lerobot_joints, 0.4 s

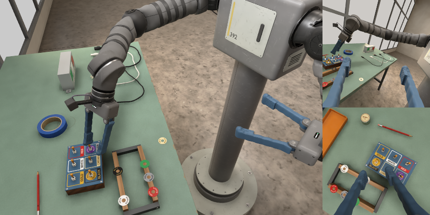R joints 80 12 -78 67 -143 91 10, 715 -4 154, 38 12 -92, 32 -95 0, 46. L joints -2 32 35 123 -92 109 -74, 362 267 309, 23 -97 -7, -96 -24 12, 124. Camera 795 485 736, -41 -60 -69, -83 56 0
{"right_j1.pos": 80.3, "right_j2.pos": 11.6, "right_j3.pos": -78.4, "right_j4.pos": 67.0, "right_j5.pos": -143.3, "right_j6.pos": 90.5, "right_j7.pos": 9.6, "right_grip.pos": 37, "left_j1.pos": -2.2, "left_j2.pos": 31.9, "left_j3.pos": 34.6, "left_j4.pos": 123.5, "left_j5.pos": -91.7, "left_j6.pos": 108.8, "left_j7.pos": -74.2, "left_grip.pos": 100}

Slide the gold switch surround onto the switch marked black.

{"right_j1.pos": 81.3, "right_j2.pos": 13.1, "right_j3.pos": -78.6, "right_j4.pos": 70.0, "right_j5.pos": -142.7, "right_j6.pos": 92.6, "right_j7.pos": 10.0, "right_grip.pos": 37, "left_j1.pos": -2.1, "left_j2.pos": 31.9, "left_j3.pos": 34.6, "left_j4.pos": 123.5, "left_j5.pos": -91.7, "left_j6.pos": 108.8, "left_j7.pos": -74.1, "left_grip.pos": 100}
